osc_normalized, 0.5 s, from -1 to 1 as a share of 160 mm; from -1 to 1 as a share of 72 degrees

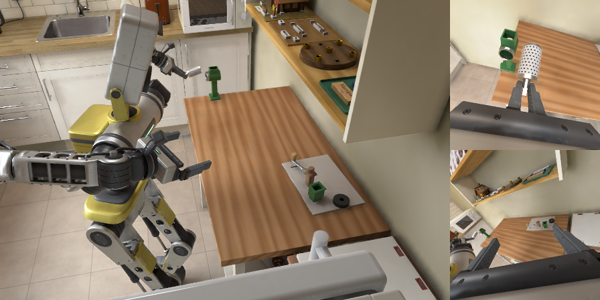R 323 -225 1292, 50 81 -30, 80 -56 -20, 110. L 7 692 1004, 70 29 -66, 39 -92 1, 13. Base. Camera 566 -908 1854, -18 77 -62, 98 21 -2

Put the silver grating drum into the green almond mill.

[0.000, 0.000, 0.000, 0.000, 0.000, 0.000, -1.00, -0.071, 0.238, -0.197, -0.046, 0.128, 0.009, 0.89, 0.000, 0.000, 0.000]
